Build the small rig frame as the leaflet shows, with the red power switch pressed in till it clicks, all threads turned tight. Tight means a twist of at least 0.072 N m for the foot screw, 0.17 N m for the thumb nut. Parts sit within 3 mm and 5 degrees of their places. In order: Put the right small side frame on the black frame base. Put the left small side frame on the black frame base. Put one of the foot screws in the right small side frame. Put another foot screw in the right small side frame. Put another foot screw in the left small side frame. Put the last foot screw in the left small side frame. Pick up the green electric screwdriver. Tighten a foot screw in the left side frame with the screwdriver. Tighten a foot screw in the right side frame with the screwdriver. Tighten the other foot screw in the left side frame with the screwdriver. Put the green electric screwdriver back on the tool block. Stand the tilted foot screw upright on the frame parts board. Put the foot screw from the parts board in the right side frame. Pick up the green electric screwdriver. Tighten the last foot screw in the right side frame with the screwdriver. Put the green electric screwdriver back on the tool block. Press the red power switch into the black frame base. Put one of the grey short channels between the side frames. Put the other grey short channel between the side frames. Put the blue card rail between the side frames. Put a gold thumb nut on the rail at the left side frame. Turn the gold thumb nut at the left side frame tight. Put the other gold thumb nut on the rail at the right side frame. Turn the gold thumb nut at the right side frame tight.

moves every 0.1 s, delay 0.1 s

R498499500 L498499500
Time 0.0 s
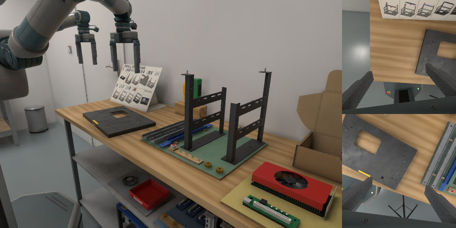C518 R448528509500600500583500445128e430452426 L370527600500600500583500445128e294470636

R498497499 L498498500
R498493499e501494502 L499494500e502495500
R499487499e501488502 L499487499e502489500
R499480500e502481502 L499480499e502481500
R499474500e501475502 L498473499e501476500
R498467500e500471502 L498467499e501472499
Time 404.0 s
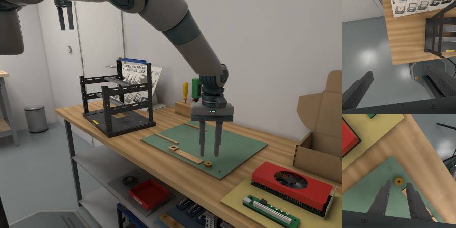C518 R532586416500600500400500503036e479465377 L343476607500600500570500429128e263439608

R498528500
R498528500
R499520501
R499511500
hold
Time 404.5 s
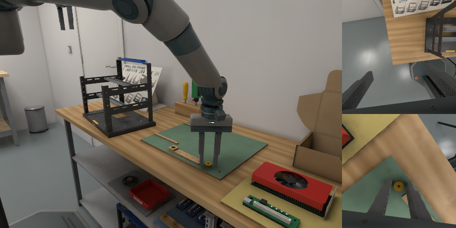C518 R532596416500600500400500503036e480470382 L343476607500600500570500429128e263439608

hold
hold
hold
R499499500500500500464
hold
hold
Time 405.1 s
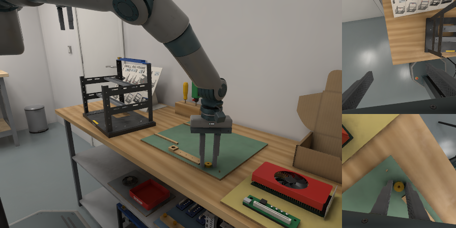C518 R532597417500600500400500503024e480470382 L343476607500600500570500429128e263439608

hold
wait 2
R499489499
R498478501
R493465511500494500500e498479490
R486457523500487500500
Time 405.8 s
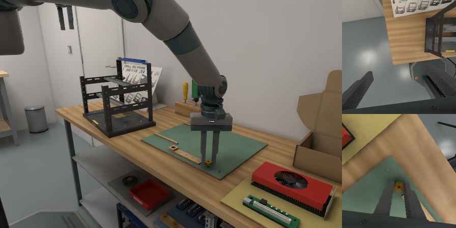C518 R531592417500600500400500502024e480467379 L343476607500600500570500429128e263439608

R478453536500475500500
R473453545500466500500
R470454551500459500500
R470454553500456500500
R469454553500455501500
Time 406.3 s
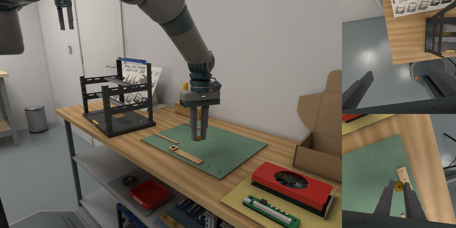C518 R522574434501600500408501460024e479460377 L343476607500600500570500429128e263438608

R469455553499454501500
R469455553500454501500e510484519
R469455554500454500500e510483524
R469455553500455500500e510482525
R468454553500455500500e511481530
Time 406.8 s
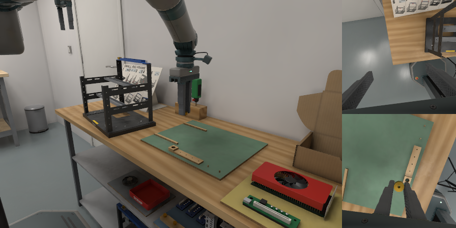C518 R512559453500600500444500417024e481455381 L343476607500600500570500429128e263438608

R468454553500455501500
R469454553500455501500
R469455553500455501500
R469455553500455500500
R469455553500454500500
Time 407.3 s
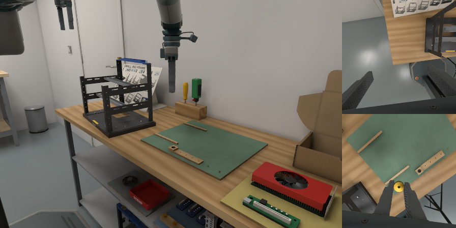C518 R499540476500600500507500400024e486446395 L343476607500600500570500429128e263439608

R468455553500454500500e507476546
R468455552500454500500
R468454553500455500500
R469455553500455500500
R469455553500455500500
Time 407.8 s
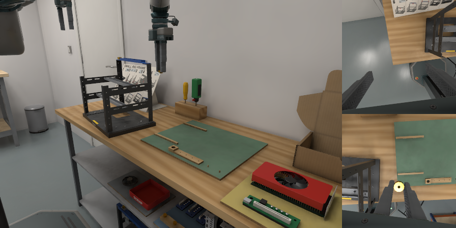C518 R487522497500600500564500423024e488437413 L343476607500600500570500429128e263439608

R469455553500454500500e497476555
R469455553500454500500
R469456553500455500500
R469461550500458500500
R474478543500469501500
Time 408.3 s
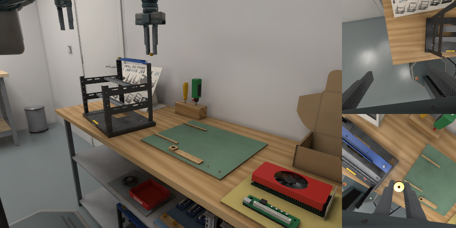C518 R476507516500600500595500468024e487430430 L342476607500600500570500429128e263438608

R480497532500481501500
R488507518
R494507508501497500500
hold
hold
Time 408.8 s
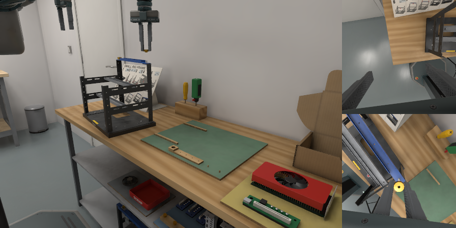C518 R470506527500600499600500490024e485429443 L342477608500600500570500429128e263438608

hold
R500499499
R500501499
R500507499e500502503
R500515498e501506503
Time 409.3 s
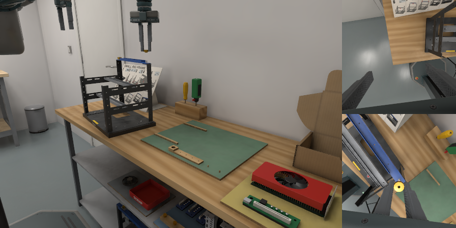C518 R470506527500600500600500490024e485429443 L342477608500600500570500429128e263438608

R500522497e501509504
R500524497
R500518498
hold
hold
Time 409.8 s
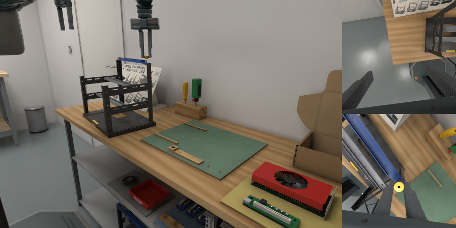C518 R470513526500600500600500490024e485432444 L342477608500600500570500429128e263439608

hold
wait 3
R500500498
R501500497
hold
R500499497
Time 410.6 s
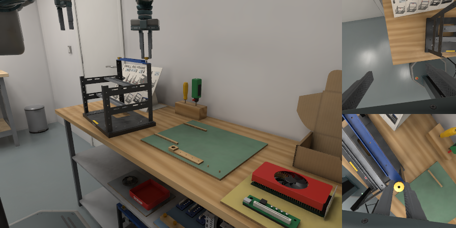C518 R470514526500600500599500490024e486432444 L342477608500600500570500429128e263439608

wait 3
R500500499
R499501500
R499506500
R499510499
R499510498
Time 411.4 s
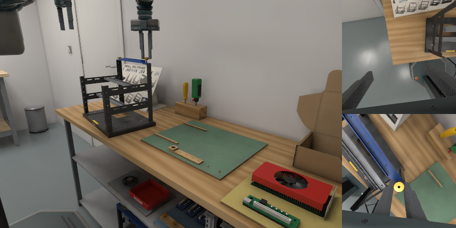C518 R470515526500600500599500490024e486433444 L342477608500600500570500429128e263439608

R500506498
hold
hold
R500501498500523500500
R499501498500546500500e499497503
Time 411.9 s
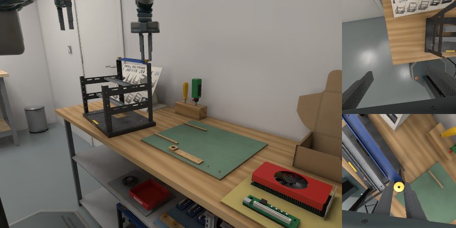C518 R470517526500600500599500490024e486434444 L342476608500600500570500429128e263439608

R499501498500565500500
R499501498500573500500e498493503
R499501498500577500500
R499501499500578500500e497491505
R499501499500579500500
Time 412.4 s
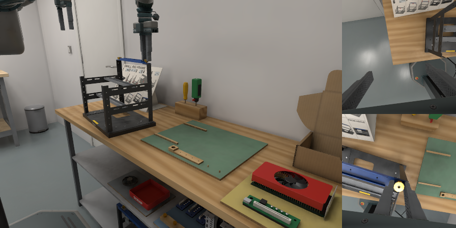C518 R470517526500600500557500418024e485431444 L342477608500600500570500429128e263439608

R499501499500580500500
R499501499500581500500e497492505
R499501499500581500500
R500501499500581500500e496489504
R500501499500582500500
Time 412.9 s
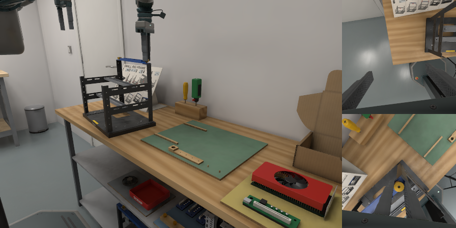C518 R470517526500600500465500406024e484428445 L342476607500600500570500429128e263438608

R500501499500582499500
R500501499500582499500e495487506
R500501499500582499500
R500501499500582500500e494486507
R500501499500581499500
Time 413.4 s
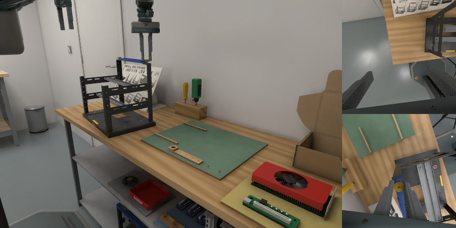C518 R470517526500600500400500499024e482422447 L342476607500600500570500429128e263438608

R500501499500581499500
R500501499500581499500e492484508
R500501499500582499500
R500501499500582499500
R500501499500582499500e490482510
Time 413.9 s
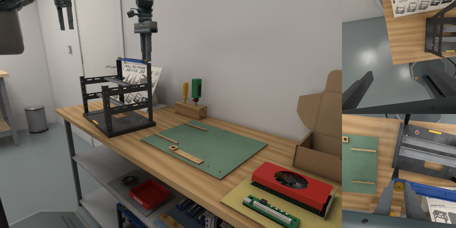C518 R470517526500600500443500582024e480417448 L342476607500600500570500429128e263438608

R500501498500581500500
R500501498500581500500
R500501498500581500500e486479514
R500501498500581500500
R500501498500564500500
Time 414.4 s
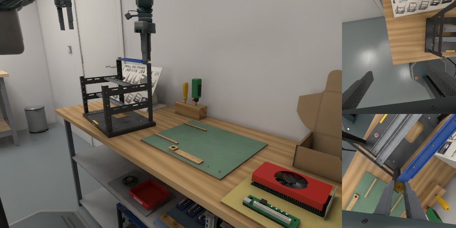C518 R470517526500600500556500583024e475407452 L342476608500600500570500429128e263438608

R500501498500541500500
hold
hold
hold
hold
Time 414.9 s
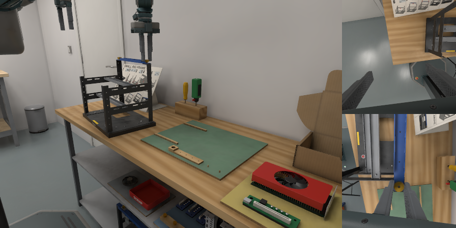C518 R470517526500600500587500549024e473404453 L342477608500600500570500429128e263438608

R499501499499476500510e518531491
R499501499499451500507e528549482
R501500498500431500500
R503499497501423500500
R502499497501420500500
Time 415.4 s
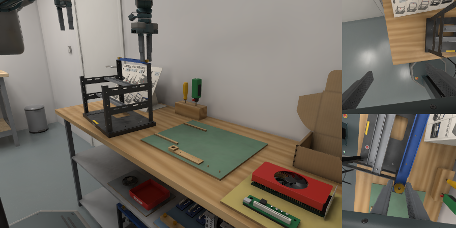C518 R470518527500600499563501578031e479415449 L342477608500600500570500429128e263438608

R500499499501420500500
R499499499500419500500
R500499499500419500500
R500500499500419500500e505515498
R500500499500419500500
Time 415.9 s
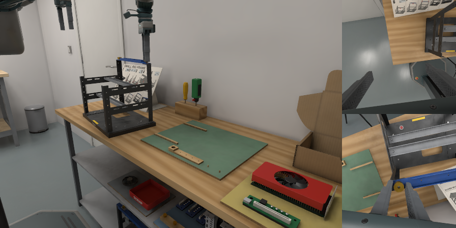C518 R470518526500600500451500587031e483425446 L342476608500600500570500429128e263438608

R499499499500420500500
R499499498500421500500e503511500
R499499498500422500500
R500499498500422500500
R500499499500422501500e503511499
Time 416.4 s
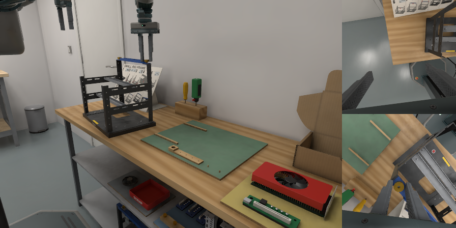C518 R470518526501600500400500499031e484429445 L342476608500600500570500429128e263438608

R500500499500422501500
R500500499500423501500
R500499498500423500500e502510500
R499499498500423500500
R499499498500422500500
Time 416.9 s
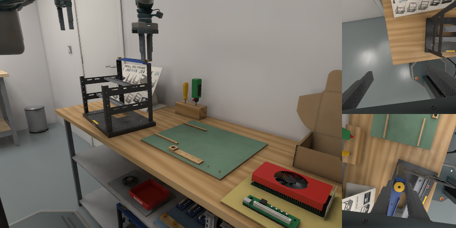C518 R470518526500600500451500413031e486433444 L342477608500600500570500429128e263439608

R499499498500422500500e501507502
R500499499500423500500
R500500498500423500500
R500500498500423500500
R500500498500423500500e501508502
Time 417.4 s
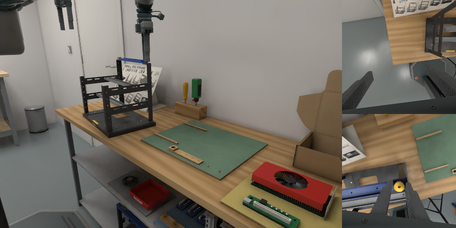C518 R470518526500600500550500414031e486436443 L342476608500600500570500429128e263439608

R500499498500422500500
R500499499500429500500
R500499499500450500500
hold
R500499498500489500500
